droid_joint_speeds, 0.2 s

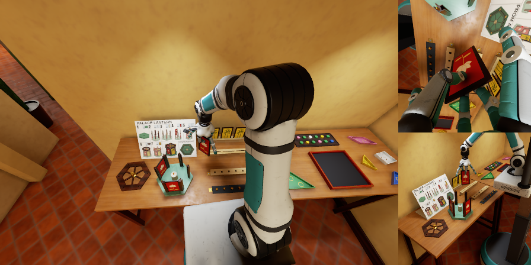R joints -11 19 117 -4 42 60, 521 78 1143, 3 -4 -100, 69 -72 5, 1, tips 0 -7 145, 90 -29 145, 6 7 147, -6 7 148, -95 -31 143. Torso joints 873. Base. Camera 19 177 1816, 64 -8 -76, -13 -99 0

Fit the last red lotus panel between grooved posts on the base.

[-0.48, -0.15, 0.00, -0.03, 0.15, 0.99, 0.95, 0.000, 0.000, 0.000, 0.000, 0.000, 0.000, 0.000, 0.000, 0.000, 0.000, 0.000, 0.000, 0.000, 0.000, 0.000, 0.000, 0.000, 0.000, 0.00]
